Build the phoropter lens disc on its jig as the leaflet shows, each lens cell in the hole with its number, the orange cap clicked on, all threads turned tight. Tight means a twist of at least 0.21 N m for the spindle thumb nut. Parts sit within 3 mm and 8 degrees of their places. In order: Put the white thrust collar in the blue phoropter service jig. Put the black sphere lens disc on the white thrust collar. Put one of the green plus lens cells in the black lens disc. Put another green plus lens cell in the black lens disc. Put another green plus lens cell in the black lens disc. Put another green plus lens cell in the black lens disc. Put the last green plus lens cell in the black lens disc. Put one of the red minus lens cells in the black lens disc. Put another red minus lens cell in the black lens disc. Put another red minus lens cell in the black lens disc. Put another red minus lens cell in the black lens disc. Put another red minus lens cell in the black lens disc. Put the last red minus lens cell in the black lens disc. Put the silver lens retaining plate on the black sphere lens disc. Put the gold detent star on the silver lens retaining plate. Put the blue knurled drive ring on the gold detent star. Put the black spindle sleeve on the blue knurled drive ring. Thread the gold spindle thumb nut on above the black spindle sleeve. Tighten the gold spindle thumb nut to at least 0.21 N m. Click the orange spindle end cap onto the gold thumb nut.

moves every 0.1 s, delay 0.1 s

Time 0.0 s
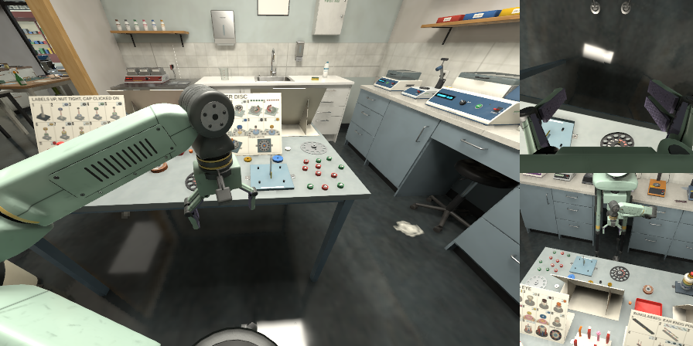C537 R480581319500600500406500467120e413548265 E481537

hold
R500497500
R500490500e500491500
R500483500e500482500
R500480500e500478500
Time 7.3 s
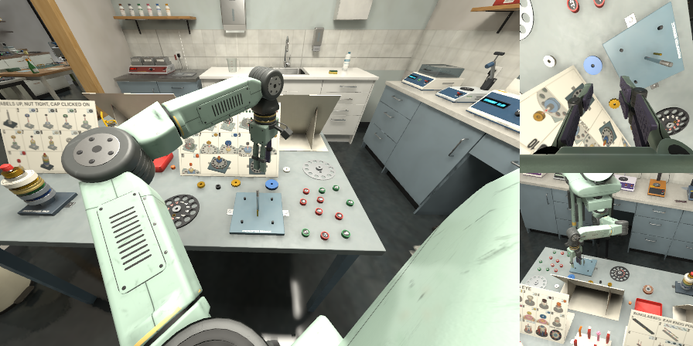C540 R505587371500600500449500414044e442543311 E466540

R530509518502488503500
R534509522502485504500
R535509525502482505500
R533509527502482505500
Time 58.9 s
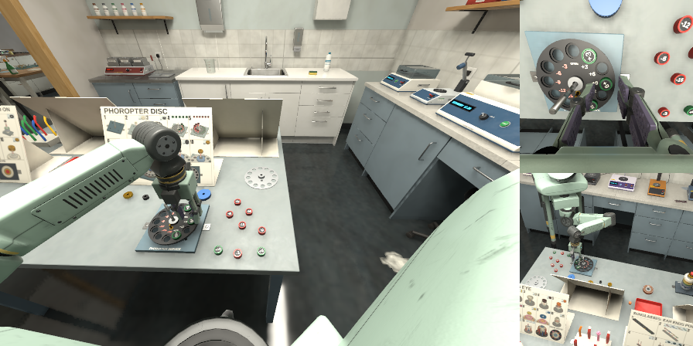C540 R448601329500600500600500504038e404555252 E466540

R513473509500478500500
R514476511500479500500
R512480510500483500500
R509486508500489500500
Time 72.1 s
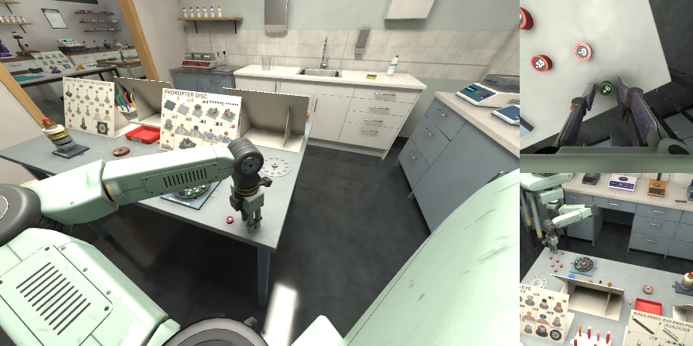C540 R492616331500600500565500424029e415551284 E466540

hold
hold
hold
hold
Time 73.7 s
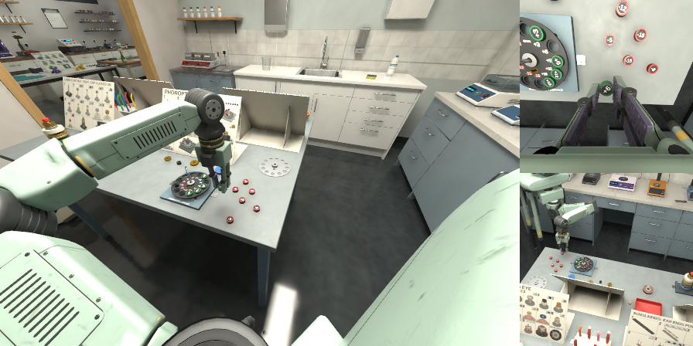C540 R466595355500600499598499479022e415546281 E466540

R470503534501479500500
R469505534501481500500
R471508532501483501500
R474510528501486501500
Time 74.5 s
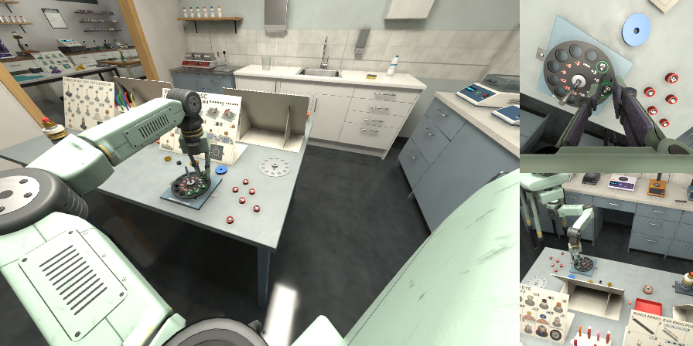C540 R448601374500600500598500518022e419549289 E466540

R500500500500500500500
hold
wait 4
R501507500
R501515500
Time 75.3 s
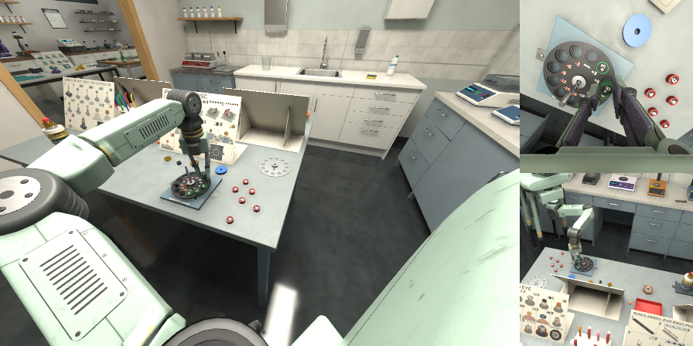C540 R448602375500600500598500518022e418550290 E466540

R500519500
R499518500
R500514500
R501509500
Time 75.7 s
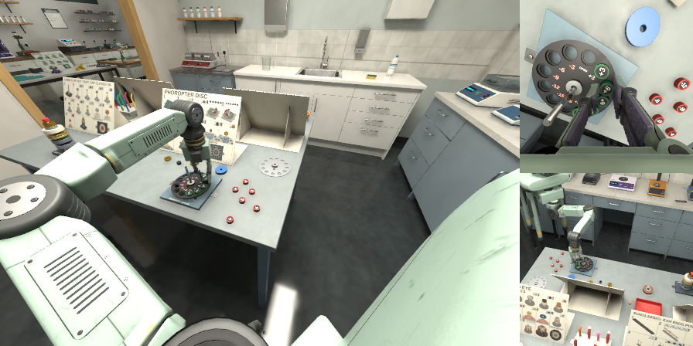C540 R448609375500600500598500518022e417553290 E466540

R500504500
R500502500
hold
hold
R500502500500500500510
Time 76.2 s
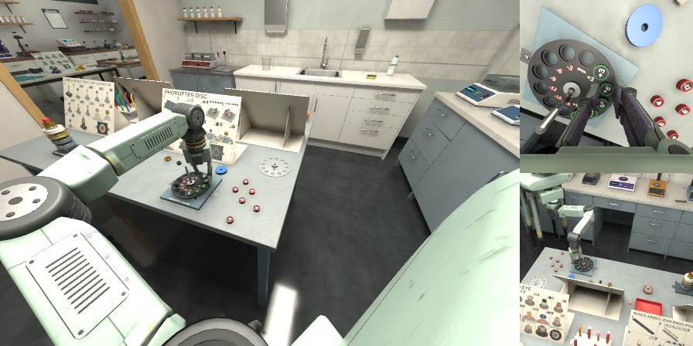C540 R448610375500600500598500518022e417553290 E466540

R500502500500500500508
hold
hold
R499497500500500500508
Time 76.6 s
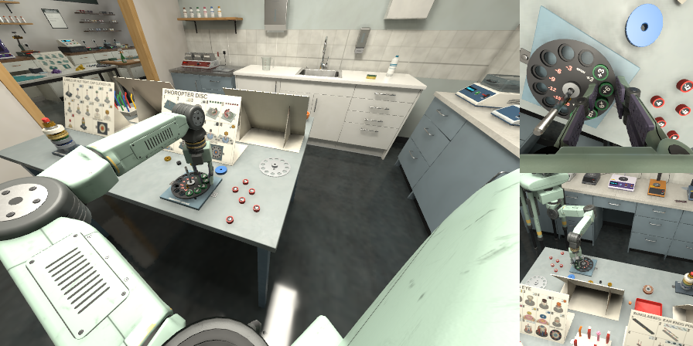C540 R448610375500600500598500518030e417553290 E466540

R499490500
R502481499500503500500
R505474499500509500500
R512473499500516500500
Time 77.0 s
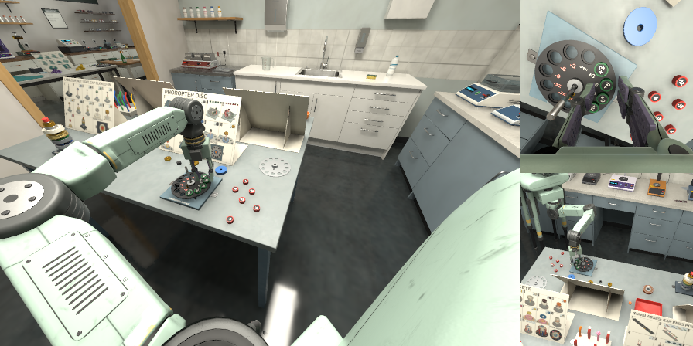C540 R449603374500600500599500512038e418550289 E466540

R521478497500524500500
R527485496500530500500
R529492495499532500500
R530499495499533500500
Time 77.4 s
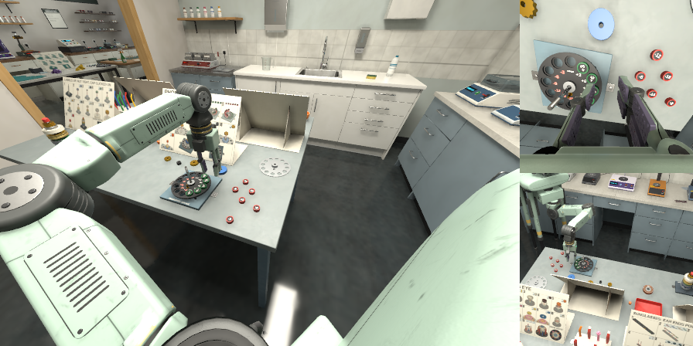C540 R459596373500600500596500471038e421548292 E466540

R528505494500533500500
R526511495500533499500
R526516495500533499500
R523521496500531500500
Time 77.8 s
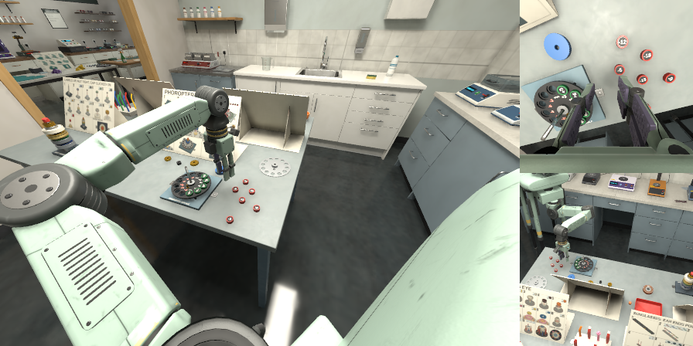C540 R471600370500600500570500429038e422552296 E466540

R518523496500527500500
R511522497500520500500
R506517498500512500500
R502511500500506500500
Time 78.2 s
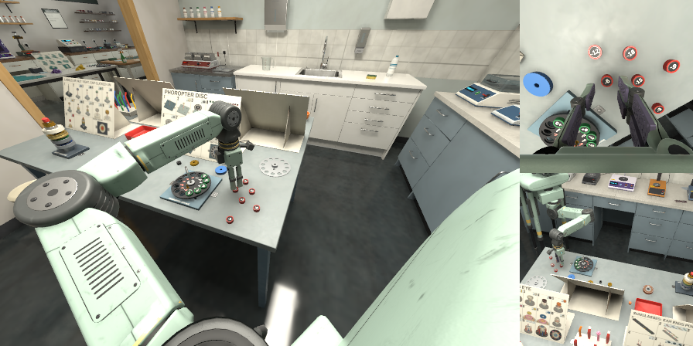C540 R477609369500600500545500411038e422558298 E466540

hold
R500501500500501499500
hold
hold
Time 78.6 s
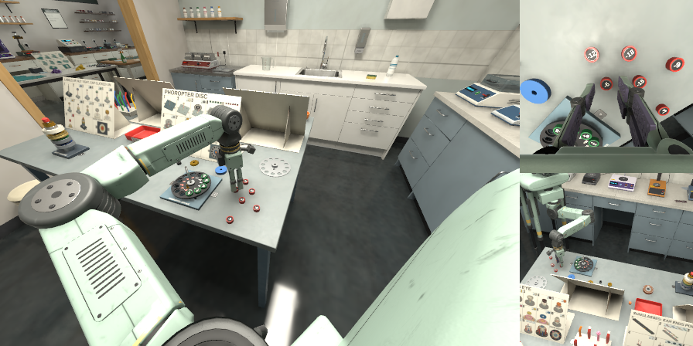C540 R477610369500600500542500409038e421559298 E466540

hold
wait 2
R499506500
R499512500
R499514500
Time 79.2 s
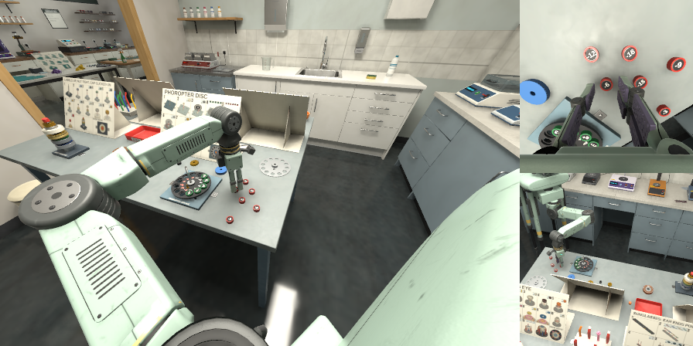C540 R476613369501600500543500409038e421560298 E466540

R500512500
R500507500
hold
hold
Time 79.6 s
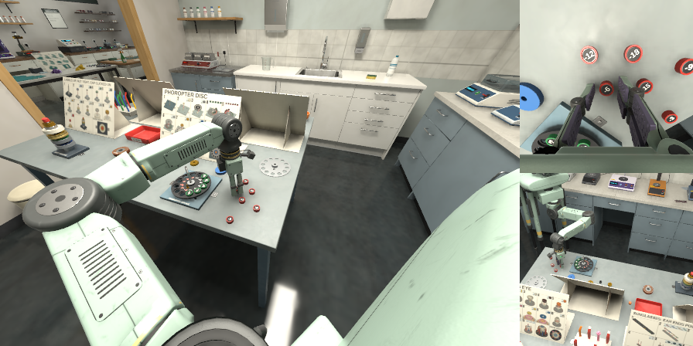C540 R476616369500600500543500410038e421561298 E466540

R500500500500500500462
hold
hold
hold
hold
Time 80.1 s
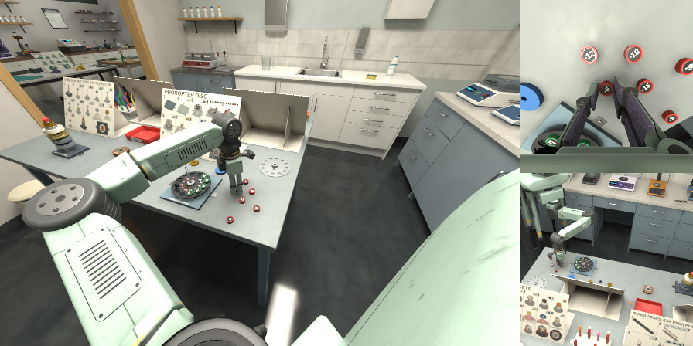C540 R476616369500600500543500410023e421561298 E466540

hold
hold
hold
R500493500500497500500
R499486501500494500500
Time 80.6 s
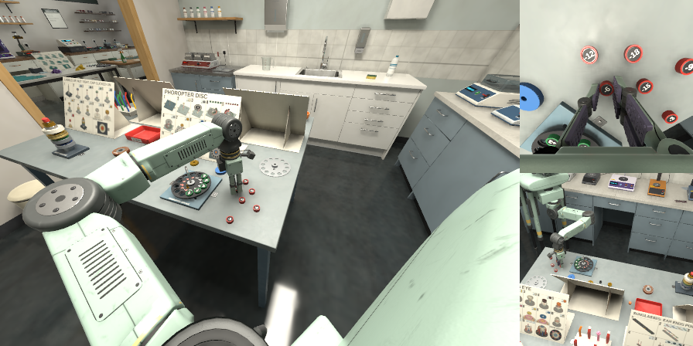C540 R476616369500600500543500410022e421561298 E466540

R494479504500485500500
R489475508500474501500e504489501
R486476511499467500500e505487501
R484479512500465500500
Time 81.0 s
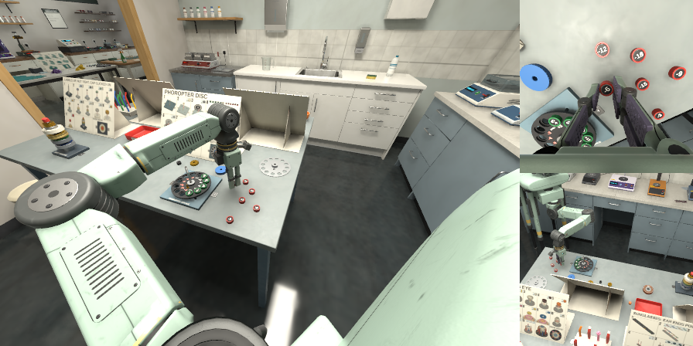C540 R473606372500600500567500426022e422556298 E466540

R483482513500464500500
R483485512500463500500
R483487512500463501500
R483488512500462501500
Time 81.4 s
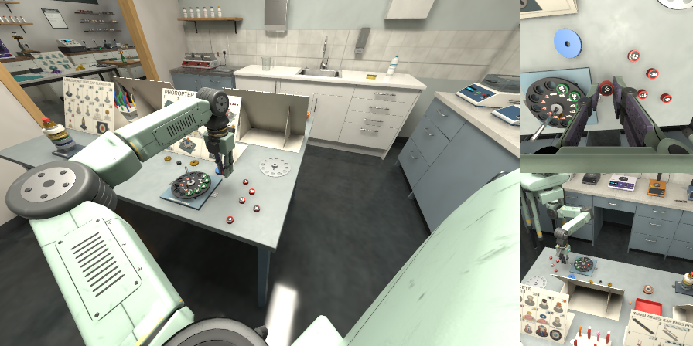C540 R466599377501600500596499472022e424550298 E466540

R483489512500461500500
R483490511500462500500
R481491511500461501500
R482492510501462501500
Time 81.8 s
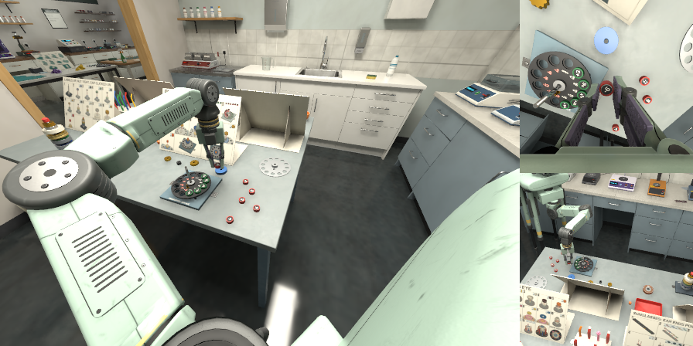C540 R458594382501600499596500529022e427546299 E466540

R481493509501462500500
R480493508500461500500
R479495507500461500500
R479497506500461501500
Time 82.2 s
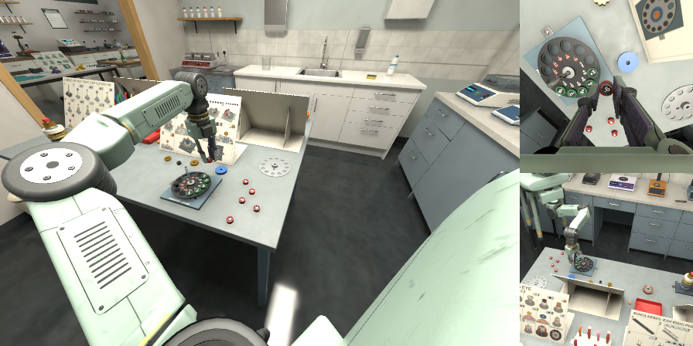C540 R450591386501600500564500577022e429543299 E466540

R476499504500461501500
R477500502500462500500
R476502499500462500500
R475504496500463500500
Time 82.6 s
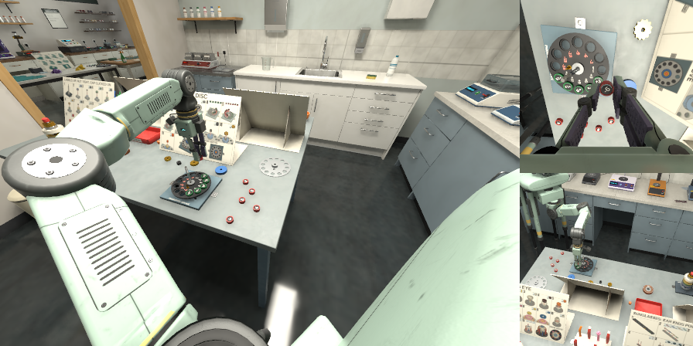C540 R440591387500600500511500599022e429542298 E466540

R475506494501463501500
R476510492500465501500e489507491
R478515492500467500500e486514492
R481518493500471500500e487513492
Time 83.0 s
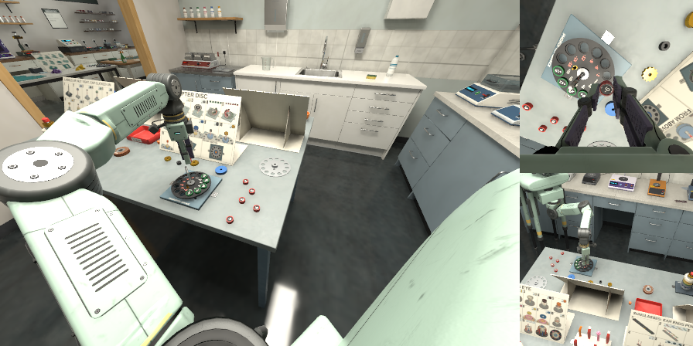C540 R429594384500600500458500591022e424544294 E466540

R489516495500480500500e492506494
R496512497500488500500
R499507499
hold
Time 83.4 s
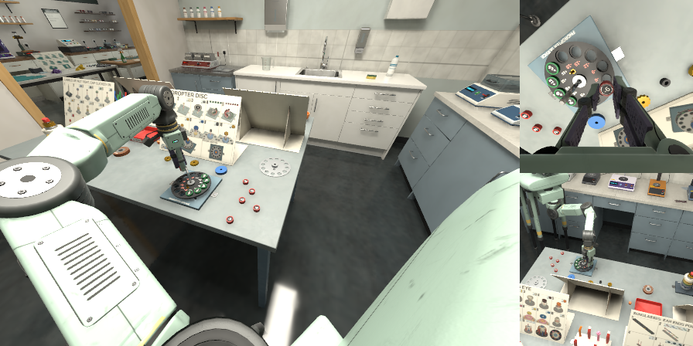C540 R425601382500600500436500576022e422546292 E466540

R500500500500500500500
hold
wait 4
R500507500
R500514500
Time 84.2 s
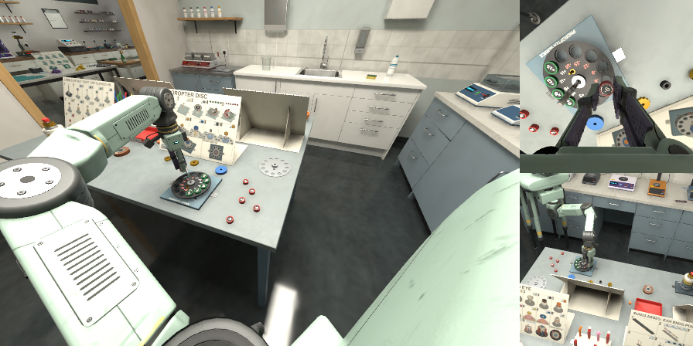C540 R425601382500600500435500576022e422547292 E466540

R500519500
R500518500
R500515500
R500510500
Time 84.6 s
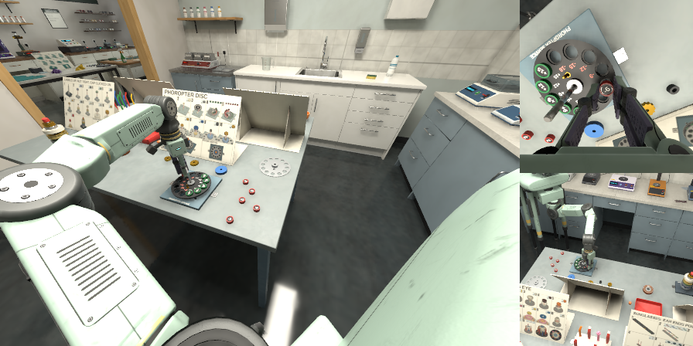C540 R425609382500600500436500576022e420550292 E466540

hold
hold
R499502500500500500510
R499502500500500500508
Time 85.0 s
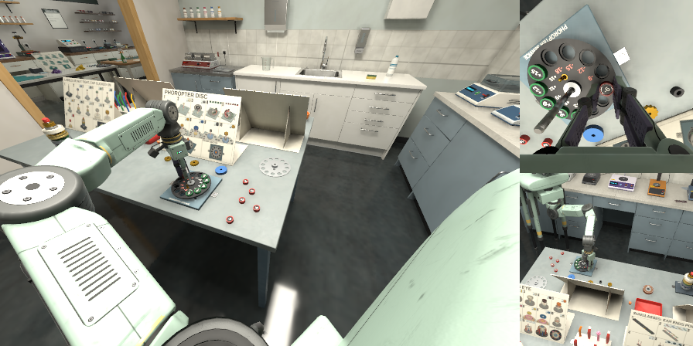C540 R425610383500600500436500576022e420550292 E466540

hold
hold
R501500499500500500508
R500494500
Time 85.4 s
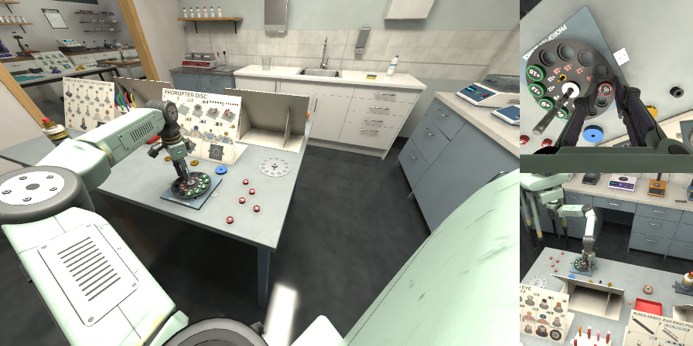C540 R425610382500600500436500576031e420550292 E466540

R500485500
R503474503500503500500
R507468505500506500500
R516471511500510500500
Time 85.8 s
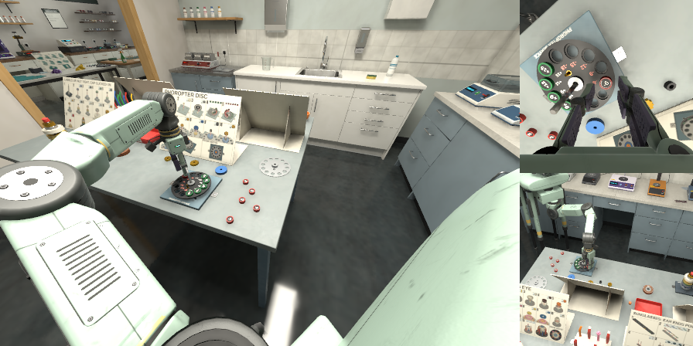C540 R426600384500600500439500579038e423546293 E466540

R526479514500514500500
R536487511500517500500
R541493504500519500500
R544498498500521500500
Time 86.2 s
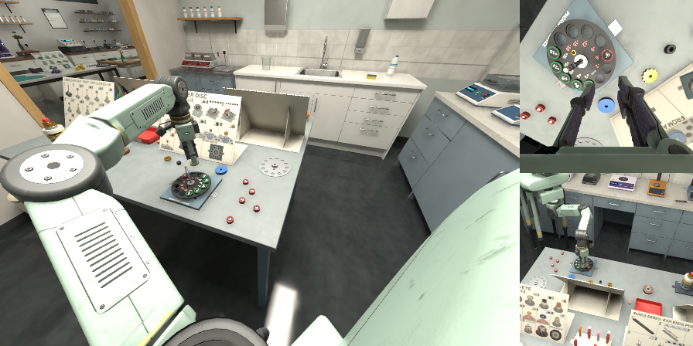C540 R441594388500600500460500592038e428544299 E466540

R543502494500522500500
R543504493500522500500
R542505492500522500500
R543507492500522500500
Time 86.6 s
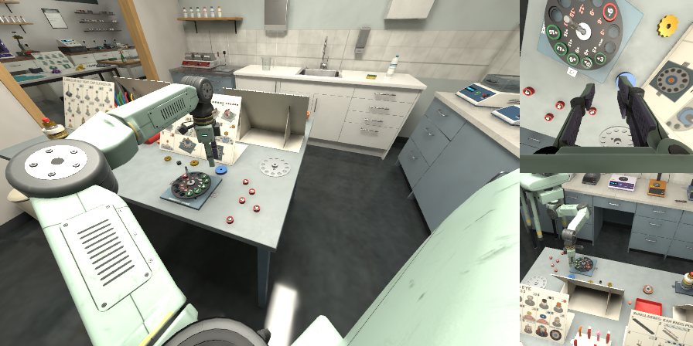C540 R460595385499600500492499600038e430543300 E466540

R542509493499521499500
R544512492499520499500
R542516492500518500500
R535521494500516500500
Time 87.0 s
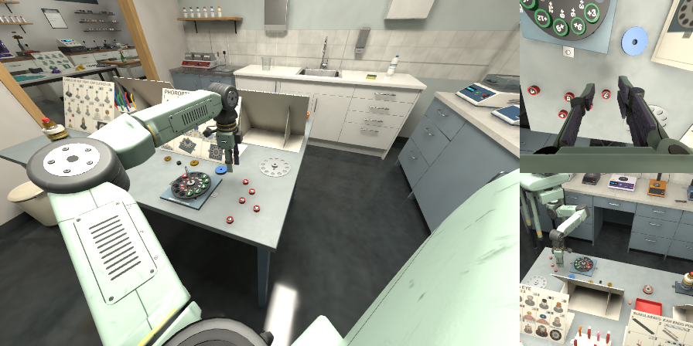C540 R478601381499600500522500598038e432545304 E466540

R527524495500512499500
R517523497500507499500
R506516499
R502508500
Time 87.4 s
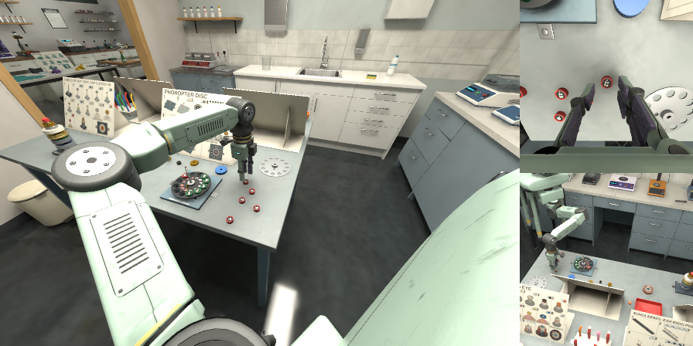C540 R486610380500600500534500594038e433549307 E466540

hold
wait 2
R499500500
hold
hold
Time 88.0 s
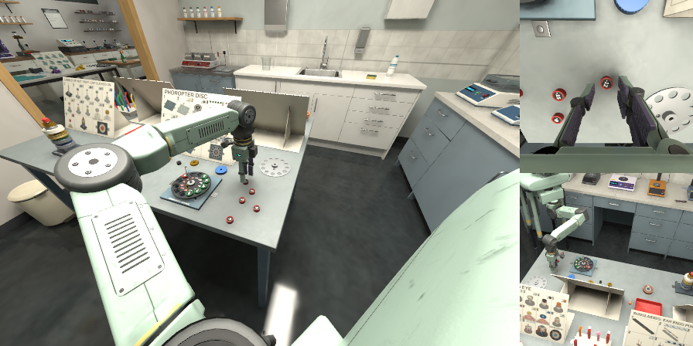C540 R486610380500600500533500594038e433549307 E466540

hold
R499506500
R499512500
R499514500
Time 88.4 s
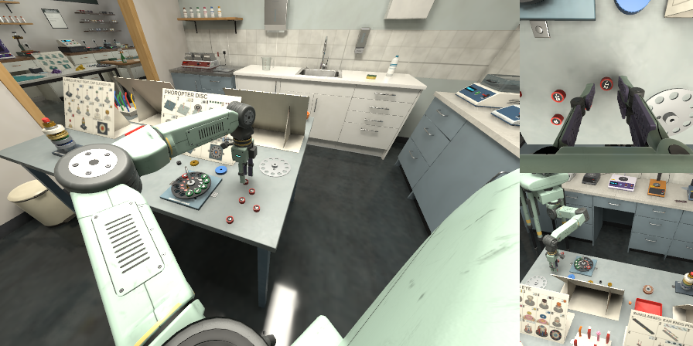C540 R486613380500600500533500594038e433550307 E466540

R500512500
R500507500
hold
hold
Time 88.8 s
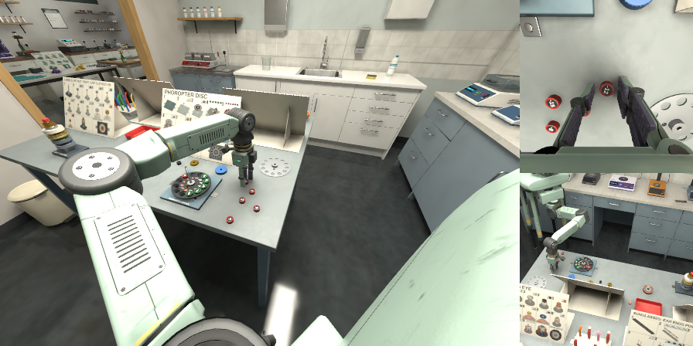C540 R486616380500600500533500594038e432552307 E466540

R500500500500500500462
hold
hold
hold
hold
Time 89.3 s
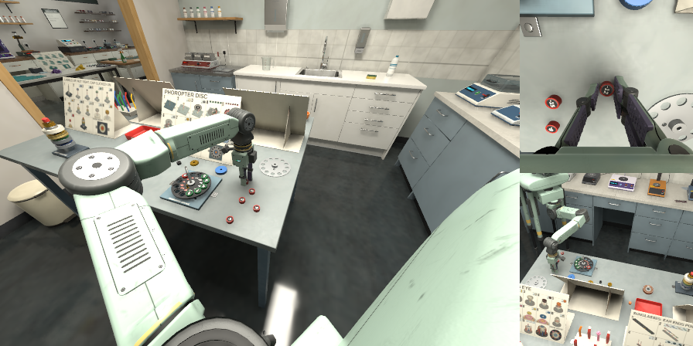C540 R486616380500600500533500594023e432552307 E466540

hold
hold
hold
R499493500500502500500
R498485501500506500500
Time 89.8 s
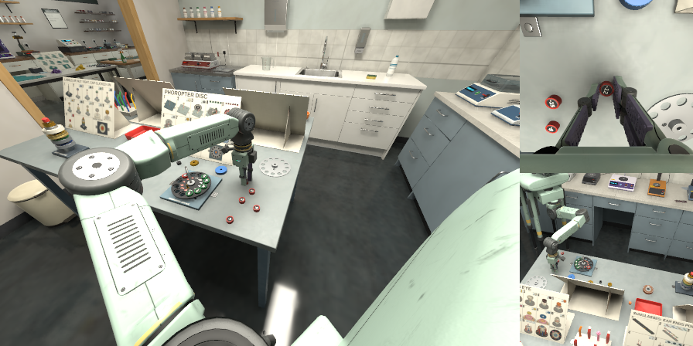C540 R486616380500600500534500594022e432551307 E466540

R493476502500515500500
R487472502500524500500
R482471503500531500500
R481475503499534500500
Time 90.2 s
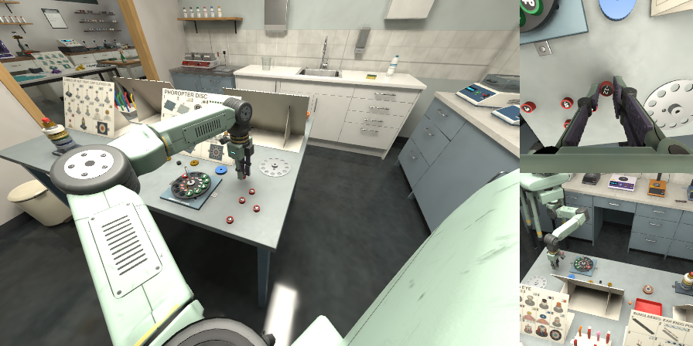C540 R481605381500600500557500582022e432549305 E466540

R480477503499536501500
R479479503500536501500
R478481502500537500500
R479483502500538500500
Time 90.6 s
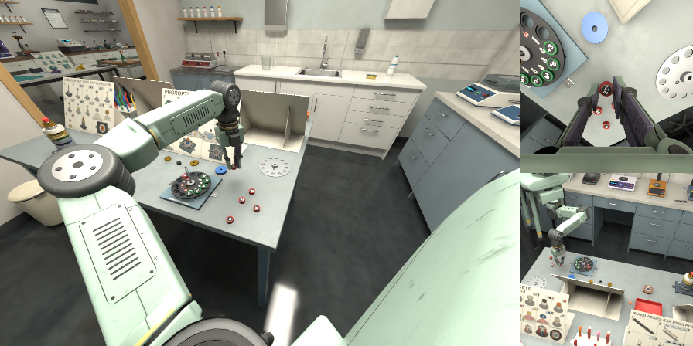C540 R473595382500600500591500541022e430548303 E466540

R479484501500539500500
R479485500500538500500
R478486500500538500500
R478488500500538501500
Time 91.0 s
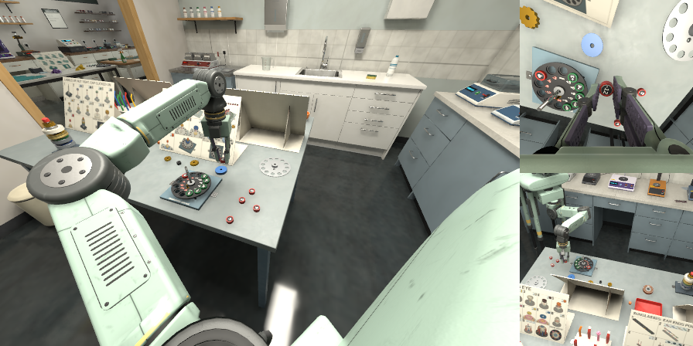C540 R463588382501600500599499485022e428549302 E466540

R479489499500539501500
R479490498500538500500
R477491497500539500500
R477492496500539500500
